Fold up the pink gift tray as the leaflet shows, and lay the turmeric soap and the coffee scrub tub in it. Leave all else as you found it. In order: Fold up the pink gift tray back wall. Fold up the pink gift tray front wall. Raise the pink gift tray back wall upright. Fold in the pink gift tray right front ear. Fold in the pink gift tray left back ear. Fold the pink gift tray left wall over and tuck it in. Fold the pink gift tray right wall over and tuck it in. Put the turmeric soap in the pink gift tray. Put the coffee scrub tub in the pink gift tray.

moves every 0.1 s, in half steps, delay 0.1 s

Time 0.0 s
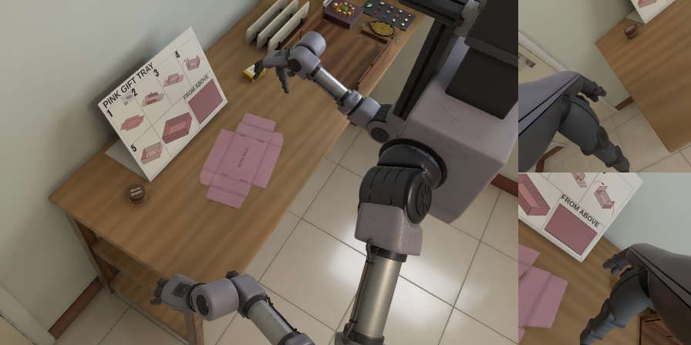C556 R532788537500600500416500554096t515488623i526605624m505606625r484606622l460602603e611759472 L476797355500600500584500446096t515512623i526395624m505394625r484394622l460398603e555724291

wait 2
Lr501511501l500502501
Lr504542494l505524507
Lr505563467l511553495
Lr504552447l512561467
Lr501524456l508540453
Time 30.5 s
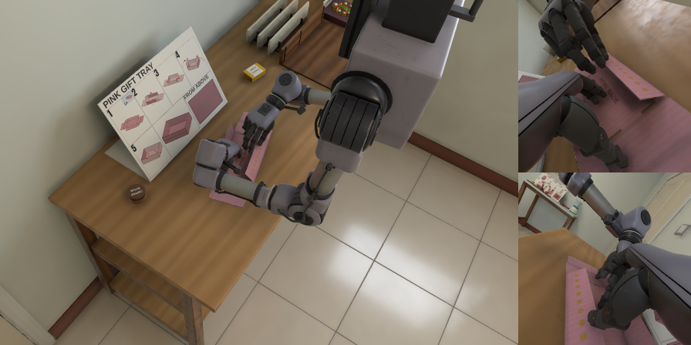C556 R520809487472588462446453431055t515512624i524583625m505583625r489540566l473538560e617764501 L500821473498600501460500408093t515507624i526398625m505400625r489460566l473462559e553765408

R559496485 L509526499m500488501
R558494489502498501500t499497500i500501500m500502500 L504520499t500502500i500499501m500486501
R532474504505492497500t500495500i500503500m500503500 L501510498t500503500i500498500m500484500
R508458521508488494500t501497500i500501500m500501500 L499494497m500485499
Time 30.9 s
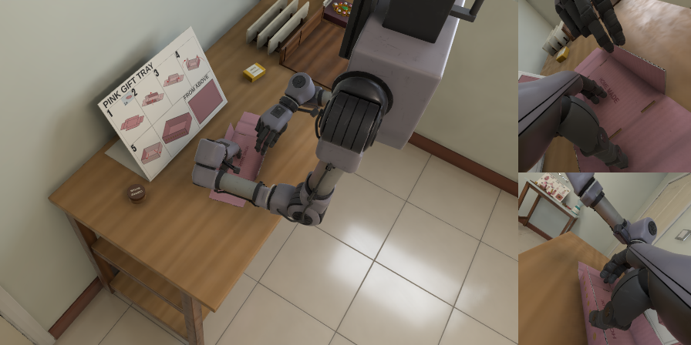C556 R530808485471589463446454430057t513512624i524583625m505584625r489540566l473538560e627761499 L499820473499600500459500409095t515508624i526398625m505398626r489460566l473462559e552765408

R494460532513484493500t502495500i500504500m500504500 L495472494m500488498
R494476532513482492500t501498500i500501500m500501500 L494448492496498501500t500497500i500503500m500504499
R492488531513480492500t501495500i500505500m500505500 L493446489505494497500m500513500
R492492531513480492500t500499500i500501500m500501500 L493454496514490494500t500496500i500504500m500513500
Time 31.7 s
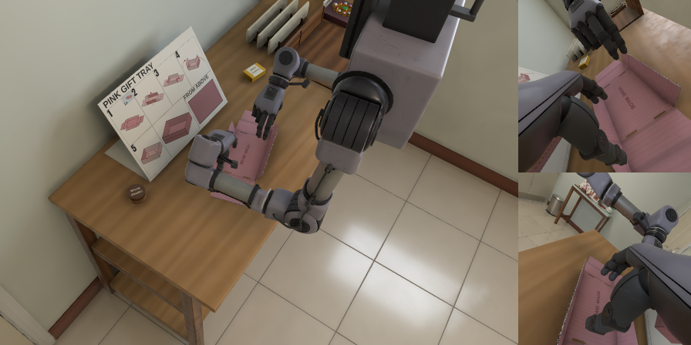C556 R529800498489597477463474411071t515504624i524590626m505590625r489540566l473538560e616764513 L496804472503599511469512406086t516503624i525404625m505399625r489460566l473462559e549765402

R489504528518486491500t500496500i500504500m500504500 L462480509526494491500t499496500i500504500m500505500
R489508522520490490500t500494500i501506500m500506500 L455488509525496493500t500494500i500505500m500505500
R487514515522494490500t500491500i501508500m500509500 L453498508525498493500i500504500m500505500
R485522508523498493500i501507500 L456514507523500493500t500494500i499505500m500505500
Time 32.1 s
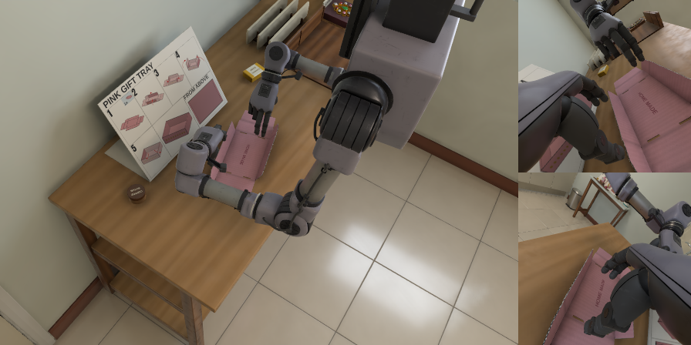C556 R527801504497599489470489405083t515498624i525596626m505596625r489540566l473538560e609764516 L488800474509595530474531409075t515497624i524409625m505406625r489460566l473462559e543764400

R484536499521500494500 L467538504521500494500i500504500m500505500
R486546491519502493500 L479554500518498495500m500505500
R489546488512502495500 L495554496514498496500m500501500
R493546487 L503544497507500498500t500493500i500504500m500502500r500500499l500500499
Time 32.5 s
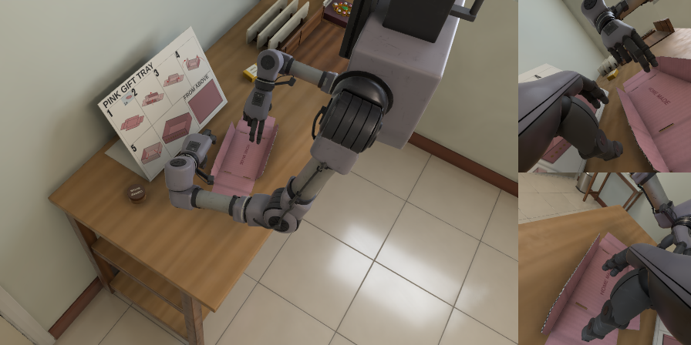C556 R524809504502600503469504405093t514493624i525601626m505601625r489540566l473538560e603765511 L482808475513589543476545414065t515493624i524414625m505412625r489460566l473462559e536762401

R497554495502500501500 L504524501t500499500i500501500m500502500r500500499l500500501
R501558498 Lr500500501l500500501
R500548500 Lr500500501l500500501
R500532500 L501500498m500501500
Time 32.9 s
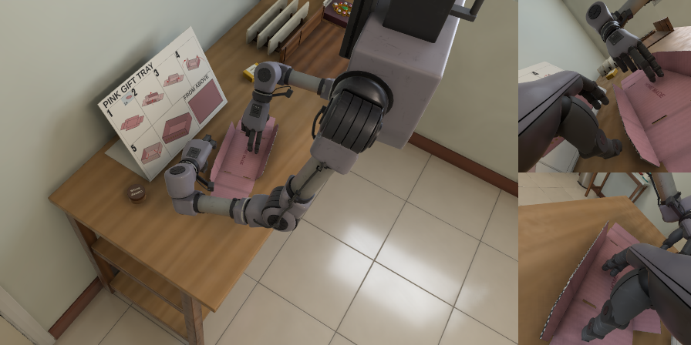C556 R523820503502600504469505405093t515493624i525601626m505601625r489540566l473538560e602765508 L483812475514588545476547415062t515491624i524415625m505414625r489460566l473462560e535762402

R501522503 Ll500500499
Rm500501502
hold
Ri500499500
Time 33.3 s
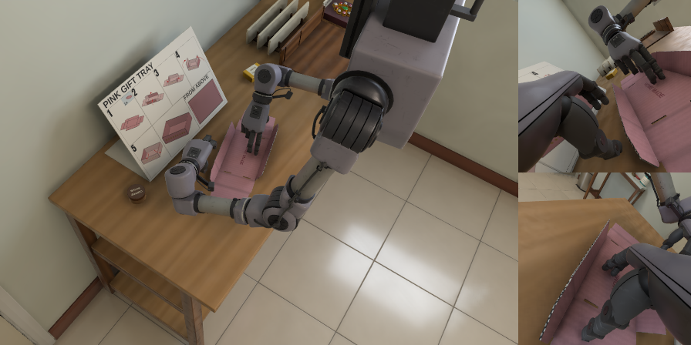C556 R523821503500600502470502405093t515493624i525601626m505600623r489540566l473538560e603765509 L483812475513588545476547415062t515491624i524415625m505414625r489460566l473462559e535762402

Rm500502503
hold
L499500497
Rm500502503
Rm500503503
L499498497
Rm500503503
Rm500503503
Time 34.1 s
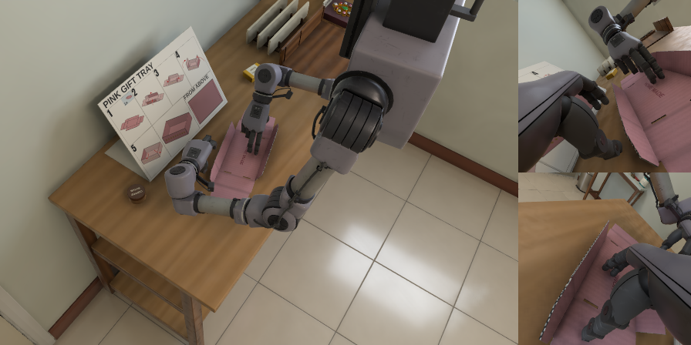C556 R523821503500600501470501405093t515493624i525601626m505600625r489540566l473538560e603765509 L483812475513588545476547415062t515491624i524415625m505414625r489460566l473462559e535762402

L503506499
Rm500504503 L508512501
L514512496
L512506487
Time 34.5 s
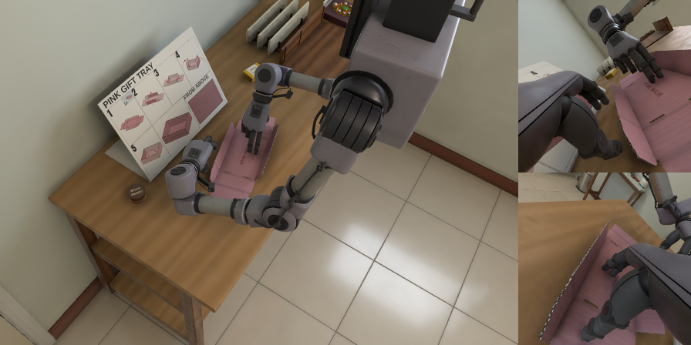C556 R523821503500600501470500405093t515493624i525601626m505600626r489540566l473538560e603765509 L483813475513588545476547415062t515491624i524415625m505414625r489460566l473462559e535762402

Rm500504502 L515500480
L520494477
Rm500505501 L529490480
L536488486
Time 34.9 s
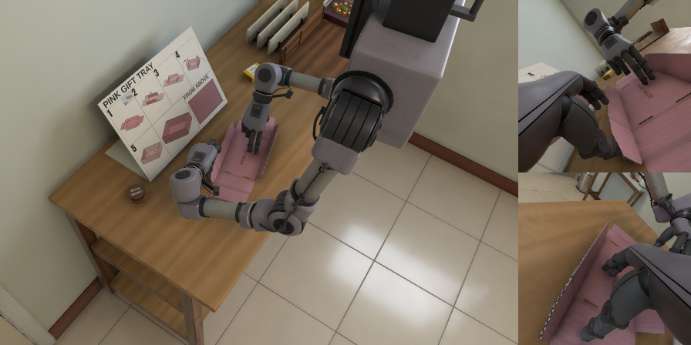C556 R523820503500600500470500405093t515493624i525601626m505600626r489540566l473538560e603765509 L487813472513588545476547415062t515491624i524415625m505414625r489460566l473462559e539763399

L539488496
Rm500505501 L538488506
L534490517t501501500
Rm500505501 L529492526
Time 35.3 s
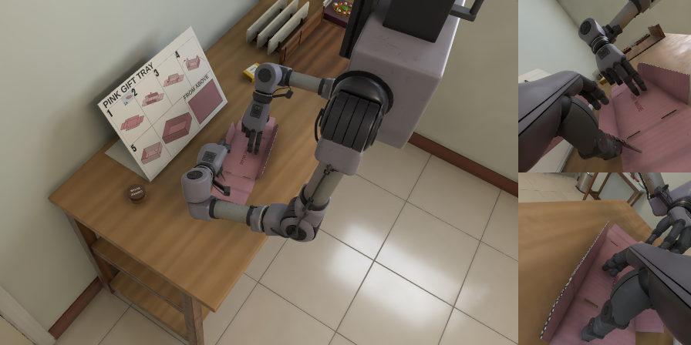C556 R523821503500600500470500405093t515493624i525601626m505601626r489540566l473538560e603765509 L495811472513588545476547415063t514492624i524415625m505414625r489460566l473462559e547764396

L522496530t501500501
Rm500505501 L513498531
L505500531
Rm500505501 L500502527t501498500
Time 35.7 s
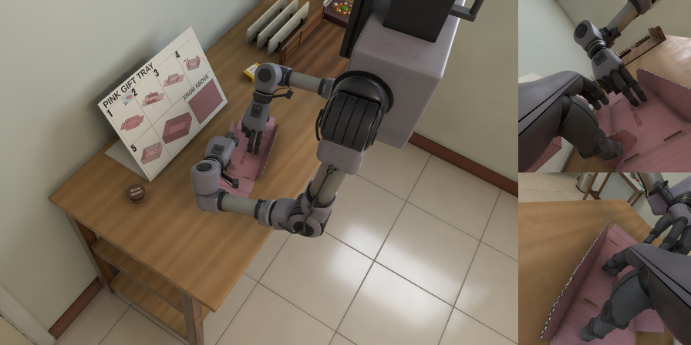C556 R523821503500600501470501405093t515493624i525601626m505601625r489540566l473538560e603765509 L500810478513588545476547415064t515493625i524415625m505414625r489460566l473462559e552765400

L496502520
L497502510t500501500i500497500m500498500
Rm500505502 L499494496
L504486482t500501500i500499500m500499500
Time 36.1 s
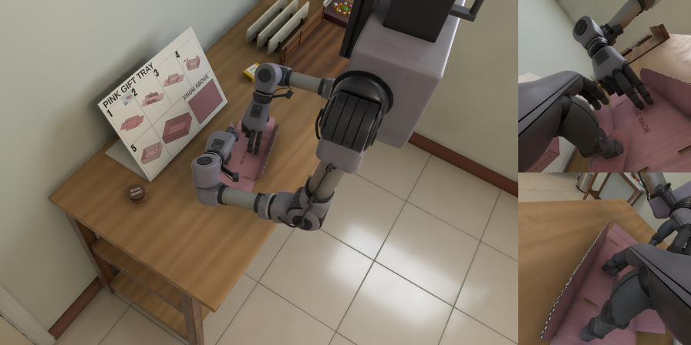C556 R523821503500600501470501405093t515493624i525601626m505601625r489540566l473538560e603765509 L500810483513588545476547415063t516492625i524414625m505414625r489460566l473462559e551765404

L502474473t499503499i500497500m500497500
L499464470t499501499i500499500m500498500
L504464468492500504500t499505500i500495500m500495500
L515470465479502506500t500500501i500500501m500500501
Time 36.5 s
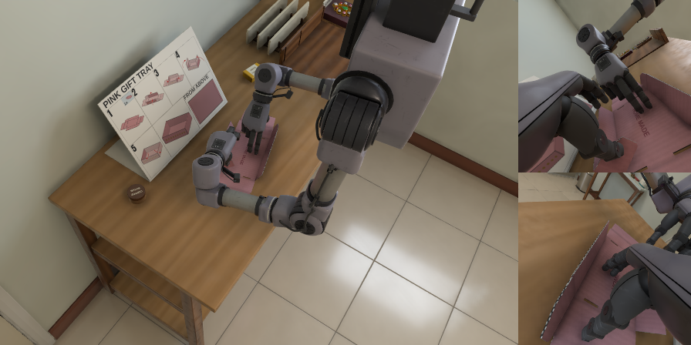C556 R523821503500600501470501405093t515493624i525601626m505601625r489540566l473538560e603765509 L500805479513588545476547415069t515495624i524411625m505411625r489460566l473462559e552765400

L531478462472504508500t500503500i500497500m500497500
L541486463470506509500i500499500m500499500
L554498461470510509500t500505500i500495500m500495500
Rm500506501 L560506462472512510500t500502500i500499500m500499500
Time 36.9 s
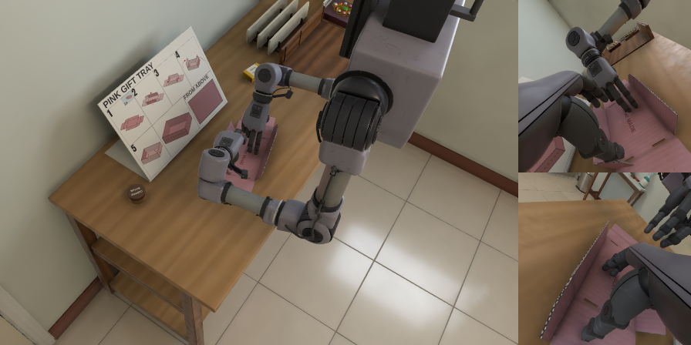C556 R523821503500600501470501405093t515493624i525601626m505601625r489540566l473538560e603765509 L506801471508596528471529409075t515498624i525409626m505408625r489460566l473462559e558765395

L565516460472512510500t500503500i500497500m500497500
L565524462472512510500t500505500i500495500m500494500
Rm500506502 L552532468477510507500t500507500i501493500m500493500
L536540478486506504500
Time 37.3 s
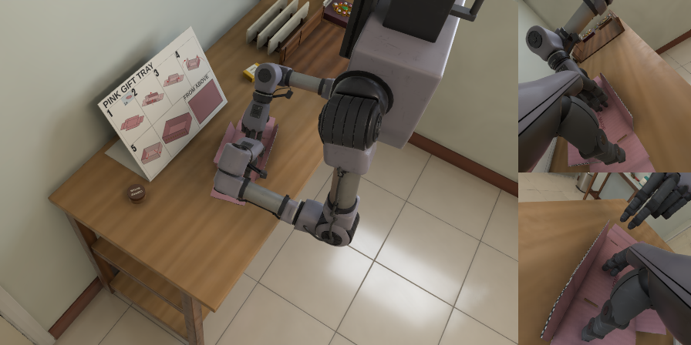C556 R523821503500600501470501405093t515493624i525601626m505601625r489540566l473538560e603765509 L519804462502600507462507408083t515502624i525404626m505404626r489460566l473462559e570764394

L516542488493504502500i500498500
L502536494m500499500
L487522500498500499500
L476510503499500497500
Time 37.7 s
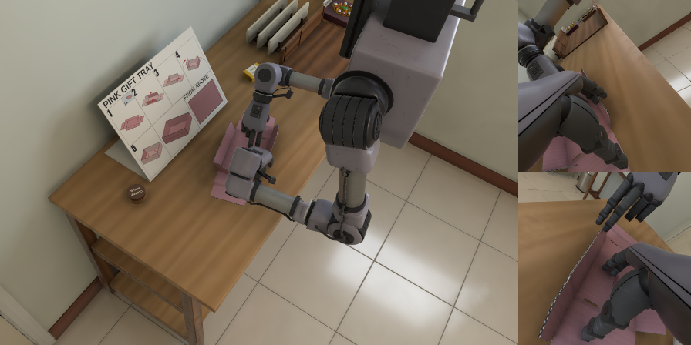C556 R523821503500600501470501405093t515493624i525601626m505601625r489540566l473538560e603765509 L524812459500600500459500409094t514508624i525399626m505399626r489460566l473462559e575763394

L471508505497500495500
Rm500506501 L471510505
L480520502499500497500
Ri500501500m500507501 L492530498
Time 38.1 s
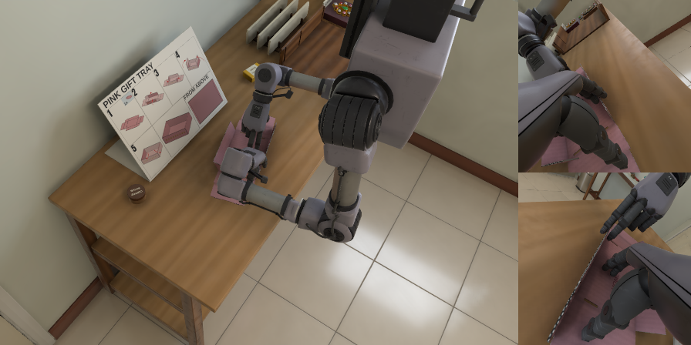C556 R523821503500600501470501405093t515493624i525601626m505601625r489540566l473538560e603765509 L519814461503600499459500409094t515508624i525399626m505399626r489460566l473462559e569764396

R503514503t501498500i500503500m500509501 L499534496
R508504513t501500500i500501500m500507501 L501530496
R510478514508502496500t500501500i500498500m500505501 L501524498
R510444509501500498500i500499500m500505500 L501518498
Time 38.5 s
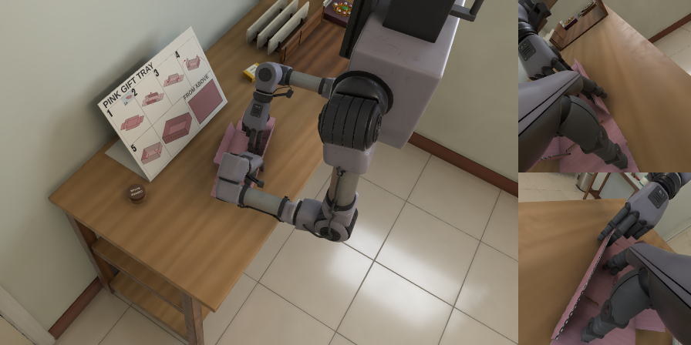C556 R524820505500600502470502405096t515491624i526603625m505606626r489540566l473538560e603765510 L518820461504600499459501409094t515508624i525399626m505399625r489460566l473462559e568764397

R510422514491498503500t500504500i500500499m500496499
R517420526479498506500i500502499m500493499 Lt501500500i500501500
R526438529471498505500t500505500m500489499
R529456526468496509500t500504500i500502498m500489500
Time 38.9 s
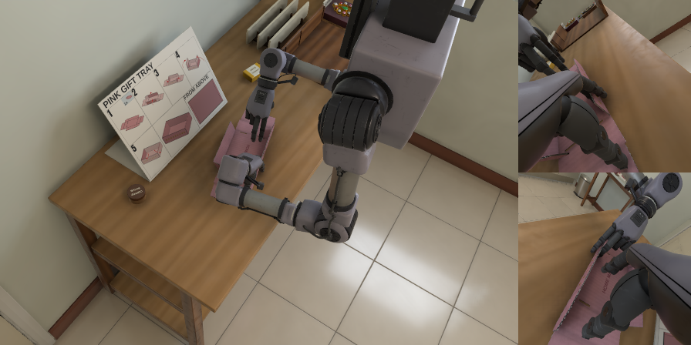C556 R526807507498600495470495405089t515496624i525596627m505605626r489540566l473538560e607764516 L518821461504600501459502409094t515508624i525399626m505399624r489460566l473462559e568764396

R540474513465496510500t500505500i500500498m500495500 L501516498
R551488497465498510500t500504500i500499498m500495500 Lm500499502
R557508478466500508500t500505500i501508498m500495500
R554530463468500509500t500505500 Lt500499500
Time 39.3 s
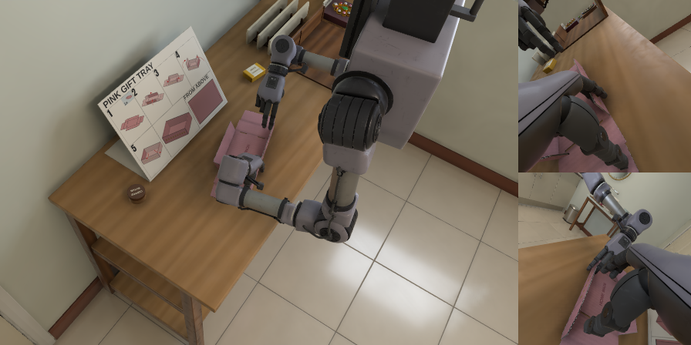C556 R534800509492596472474470408079t515501624i525594627m505595625r489540566l473538560e615762525 L518821461504600501458502409094t515508624i525400626m505399624r489460566l473462559e568764396

R530546457477500507500t500505500m500495500
R506554462486500504500t500501500i500499500m500499500 Lt501498500i500499499
R485546487t500511500i499493502m500495500r500500499l500500499 Lm500499502
R480530517498500499500t500501500i500499500m500498500r500500499l500500499
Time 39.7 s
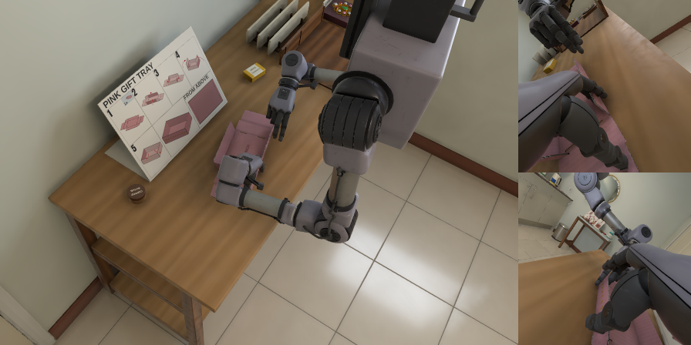C556 R540808500487589455475454415075t515506624i526602626m505590625r489540566l473538560e621762519 L518821461503600501458503409094t515508624i525400625m505399625r489460566l473462559e568764396

R480516531500500500500i500500499m500498500r500499500l500500501 Li500499500
R476506528i500498498r500500501l500500501
R469500519i500496498 Lt500498501
R462498513 Lm500499502
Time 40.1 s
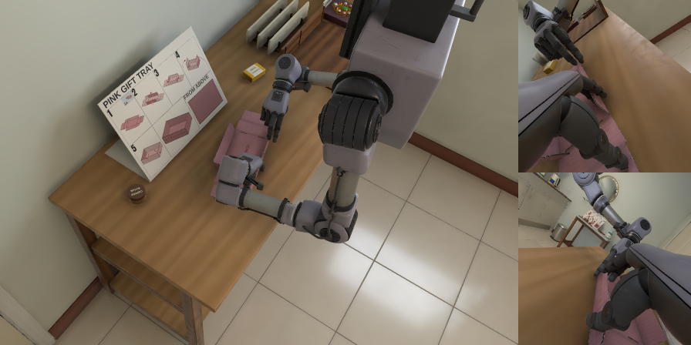C556 R536812504487588455476453415069t515508624i525596627m505587625r489540566l473537560e615763521 L518821461504600501458503409095t515508624i526398625m505399625r489460566l473462559e568764396

R459500504i500495499 Li500501501
R458500493
R464498482t499499500i500496500 Lt500497501
R469500473t499500500i500497500
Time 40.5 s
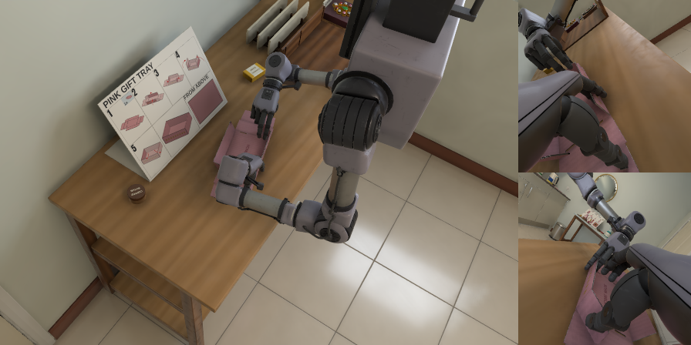C556 R527812505487588455476453415066t516507624i524590625m505587625r489540567l473538560e606764522 L518821461504600502458503409095t515508624i526398625m505399625r489460566l473462559e568764396

R476500469 Li500502501
R486500466t499501500 Li500502500m500498501
R495500469 Lt500499500i500501500
R503500471t499501500 Lt500495501i500501500m500502500r500500499
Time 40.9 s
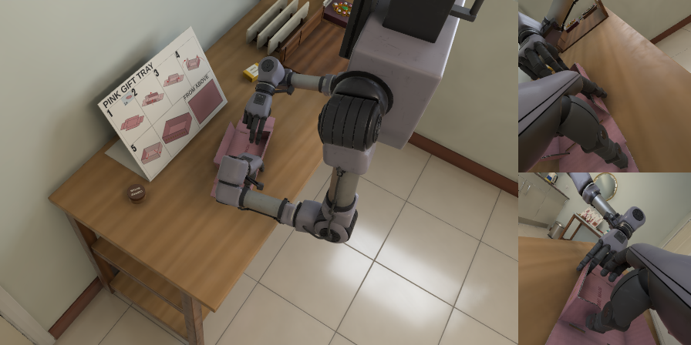C556 R522812499487588455476453415066t515506624i524587625m505587625r489540567l473538560e602764517 L518821461504600502458503409093t515507625i525399626m505399626r489460566l473462559e568764396

R504500480 Lt500489502i500502500m500505500r500500497l500500498
R504500489i500499500m500499500 Lt500484503i500503501m500508501
R503498524t501501500 Lt500487502i500501500m500506501r500500497l500500497
R507494565503500499500t501511500i500495500m500495499r500500498l500500499 Lt500490502i500498499m500505501r500500497
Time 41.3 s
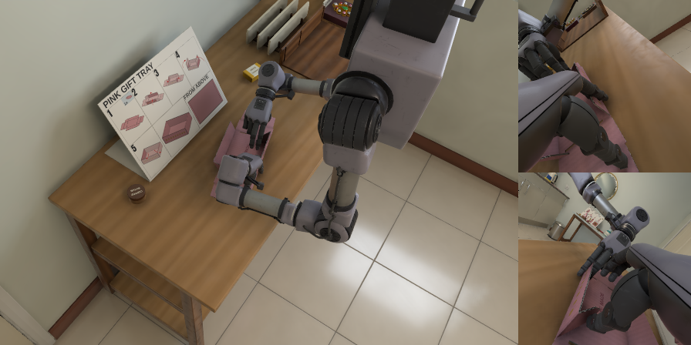C556 R522812494487588455476453415065t514506624i524587625m505587625r489540567l473538560e603765513 L518821461503600501459502409090t515507625i525405627m505399624r489460564l473462558e568764396

R515492593505500497500t502521499i499490500m500490499r500500497l500500497 Lt501493501m500505501r500500497l500500498
R526492596507500498500t502531495i499484499m500485497r500500497 Lt501494501i501496499r500500497l500500498
R534500591507500498500t500498500i500499500m500500501r500500499l500500499 Lt500496501m500503501r500500497l500500498
R536508591t499491501i500501500m500502501r500500502l500500502 Lt500497501i501495499m500502502r500499498l500499498
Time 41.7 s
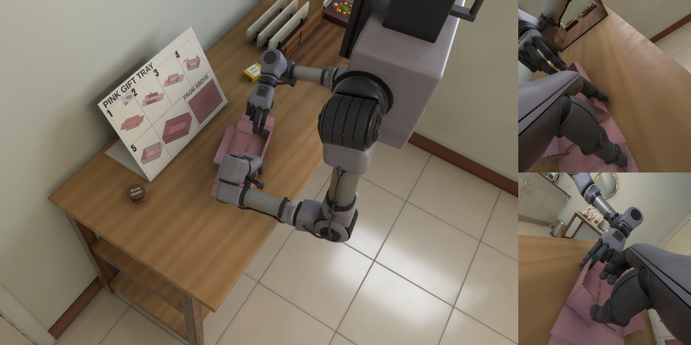C556 R525811510488590457475456414037t516525623i523577625m505577624r489540564l473538558e604763525 L518821461503600500459502409089t515506625i525406628m505399624r489460561l473462555e568764397

R531514581t499489502i500501500m500501501 L501516498495498496500t500498500i501495498m500502501l500499499
R530516572t500502500i499494500m500493500 L500516500492498491500r500499501l500499501
R519512546t500505500i499490500m500490500 Lt500496501i500498499m500503501r500500502
Rt500505500i500496500m500496500 Lt501497501m500502501
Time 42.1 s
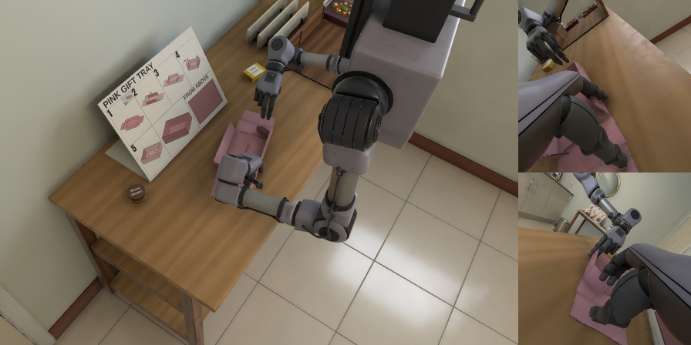C556 R532813527488590459475457413041t515519624i523575625m505576625r489540566l473538559e607759536 L518821461506600499459502409091t514507624i525403627m505399624r488459559l473462554e567765397

R501500503t500503500i500496500m500496500 Lm500501502
Rt500503500i500498500m500497500 Lt501498501i501495499r500500501l500500501
Rt500503500m500498500 Lr500500502
Rt500499500i500500501 Ll500501502
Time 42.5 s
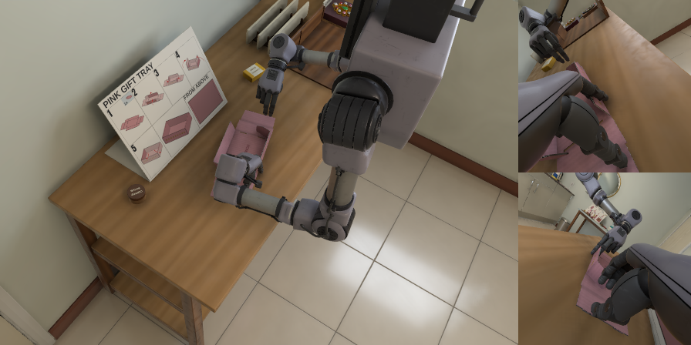C556 R533814530488590459475457413030t515524624i522569625m505570625r489540566l473538559e607759538 L518821461507600499459502409090t515507625i525404627m505400624r489459561l473461555e566765397

R500502500t500501500i500499500m500499500 Lt500495501i500499500m500502502
R501514498t501511498i500494499m500494499r500500499l500500499 Lt500493502i500502500m500504502r500500499l500500499
R499526496t500500501i500499499m500499500r500500501l500500501 Lr500500497l500500498
R499528496t500499500i500501500l500500501 Lt500494501m500503501
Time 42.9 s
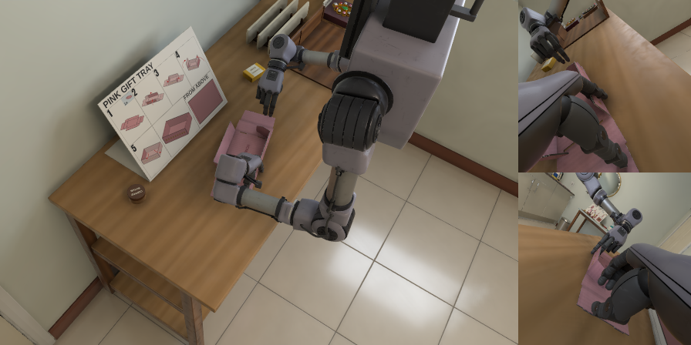C556 R533815530488591459475458413025t515527624i522567625m505567625r489540566l473538559e607759538 L518821461507600499459502409091t515506625i525402627m505399624r489459562l473462557e566765397

R499522496t499495501m500502501r500500501l500500501 Lt500496501i500498500r500499498l500499498
R497512489 Lt500498500m500502501l500499499
R495506482l500500499 Lt500498500i500498499r500500501
R494504479 Lt500498501m500500502r500501502l500501502
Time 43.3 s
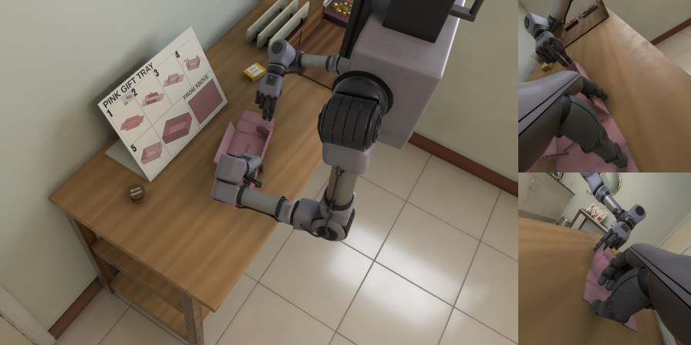C556 R533819529488591459475458413025t515527624i522567625m505567625r489540567l473538560e605760536 L518821461507600499459502409092t515507625i525401626m505400624r488458559l473461554e566765397

R496506480 Lr500501503
R497504482 Lt500497501i500498499m500498502l500501502
R499502485t499505500 Lr500500502l500500502
R498496487t499507499 Lr500500502
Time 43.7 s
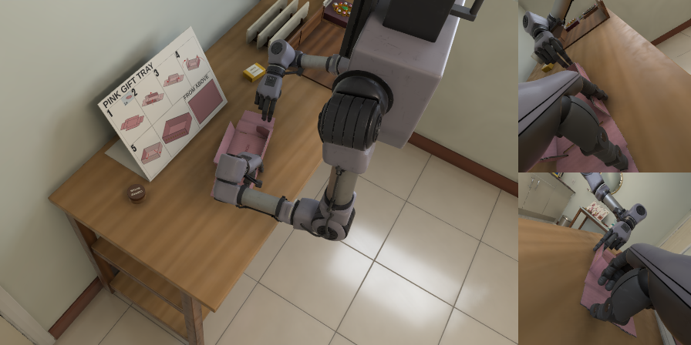C556 R532818527489591460475459412031t515521625i522567625m505567626r489540567l473538559e606760535 L519821462507600500459503409092t515509624i525403627m505402624r489459562l473462556e566765397

R497492489t499509499 Lt500498501i500496499
R497486489t500512498 Ll500500501
R497482489t501515498 Lr500500501
R495480488t501517497
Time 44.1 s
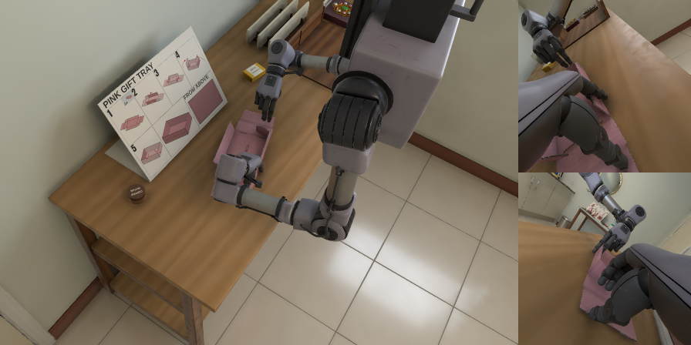C556 R532816526489591460474459413035t514517626i522567625m505567626r489540567l473538559e607760535 L518821461507600500459502409092t515508624i525401627m505401624r489459564l473462557e566765397

R495480484t502519497
R494480479t502520496
R493482475t502521496 L499516496494500500500l500500501
R491484468t502522496
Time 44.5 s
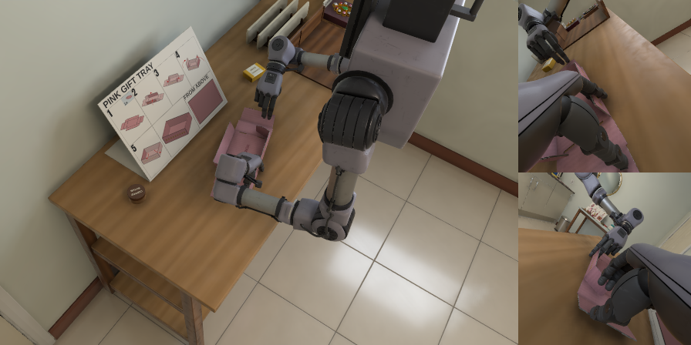C556 R532812525489591461474459412034t514518625i522567625m505567626r489540567l473538559e608760534 L518821461507600500459503409093t515509624i525400626m505401624r489459564l473462558e566765397

R491490463t502522495 L500516494
R491498462t502519496
R495502471t502507498
R502500501t501500500 Lt500499500i500501500
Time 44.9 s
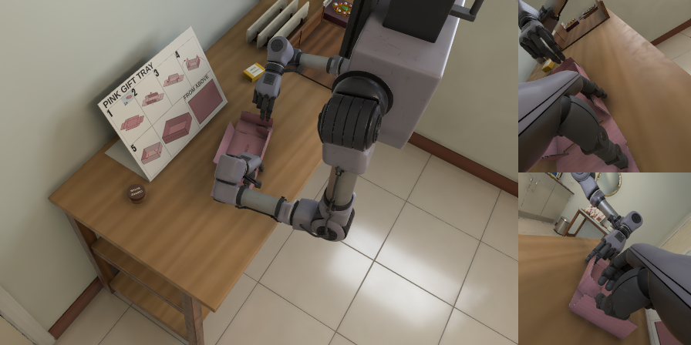C556 R530809519489591460475459413013t515540621i522567625m505567626r489540567l473538559e608761531 L518821461507600499459502409093t515507624i525399626m505400624r489459564l473462559e566765397

R508504528t500496501 Lt500498500m500500501l500500499
R513512544t500493502 Lr500500499
R515522547t500491503
R514530542t500490503 Lt500498501
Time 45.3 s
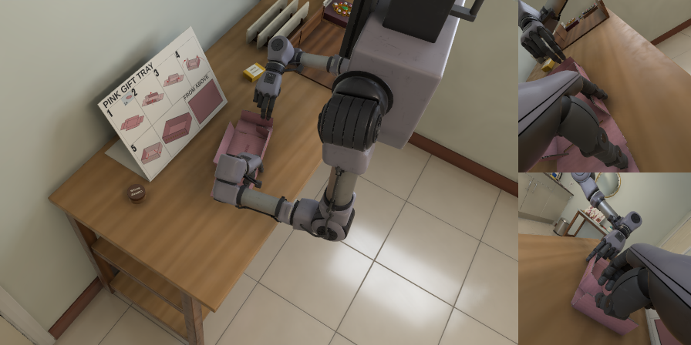C556 R531810523488591459475458413014t516538621i522567625m505567626r489540567l473538559e608760534 L518821461507600499459502409092t515508624i525402627m505400624r489459564l473462558e566765397

R511534533t499490503
R507522519t499492501
Rt499496500 Lt500499500r500500501
R499500502 Lt500498501i500498499
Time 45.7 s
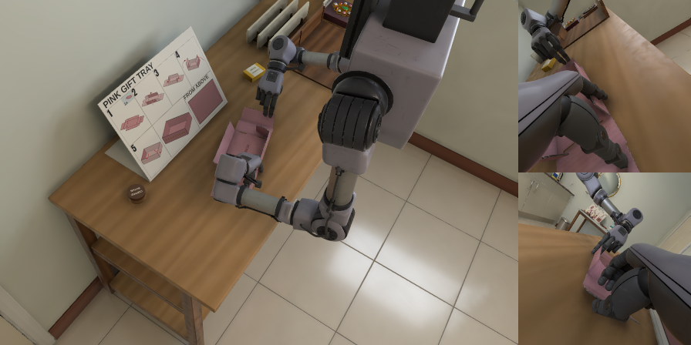C556 R533815530488590459475457413025t515527625i522567625m505567626r489540567l473538559e607759538 L518821461507600499459502409091t515507624i525402627m505400624r489459564l473462558e566765397

Rt500501500 Lt500497501m500500502r500501500
R500502500 Lt500498501r500500499l500500499
R497508495509498499500 Lt500497501i500498499
R495516490516498495500t500501500i500499500m500498500 Lt500496501i500499499m500501502r500499498
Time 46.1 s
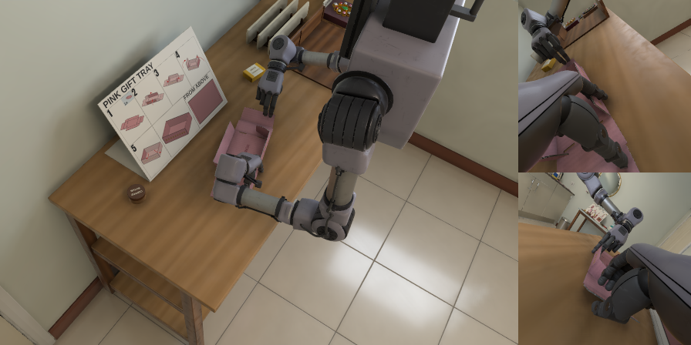C556 R533816530488591459475458413026t515526624i522567625m505567626r489540567l473538559e607759538 L518821461507600499459502409091t515507625i525403627m505400624r489460564l473462558e566765397

R492518485514500496500t500503500r500500499 L501516496t500495501l500500498
R492514485t500509498i500496499m500496498r500500498l500500499 Lt500495501r500500498
R491506482t500502500i500498500m500497500r500500499l500500501 Lt500494501i500499499m500502501r500500498l500499498
R489502482t500502500i500499500m500498500l500500501 Lt500495501m500501501
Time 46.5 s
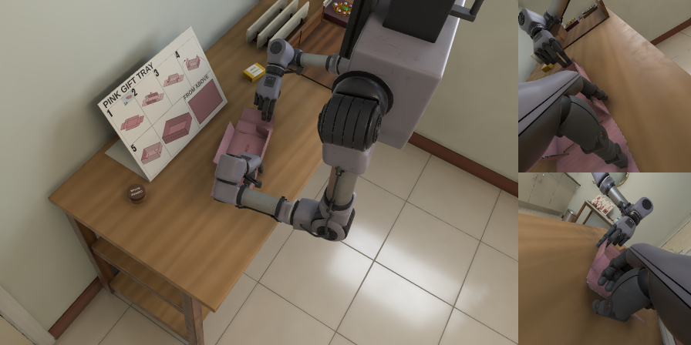C556 R532819527491594467474466410021t515530624i522566625m505565625r489540566l473538559e606760535 L518821461507600499459502409090t515507625i525403627m505400624r489459562l473462556e566765397

R488500486t501510497i500495499m500495498r500500499l500500499 Lt500496501i500497499
R492496491t500500501i500499500m500499500r500500501l500500499 Lt500497501m500500502
R496492492t500502501i500497501m500496501l500500499 Lt500498501r500500501l500501501
R499488491497500501500t499494502i500498501l500500501 Lr500500502l500501502
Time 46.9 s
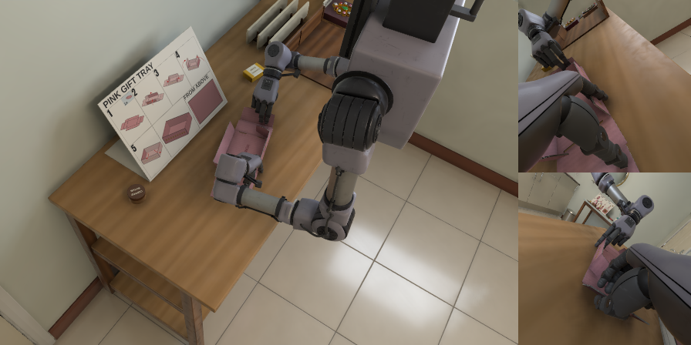C556 R530819525491594467474466410010t516536623i522562624m505561624r489540565l473538559e605761533 L518821461507600499459502409090t515507624i525404627m505400624r488459560l473461555e566765397

Ri500496500m500496500
Rt500506498m500498499 Lt500496501i500498499m500501502
R500500500t501516495i500494498m500495497r500500498l500500498 Ll500500499
Rt503526491i499490496m500491495r500500497 Lr500500499
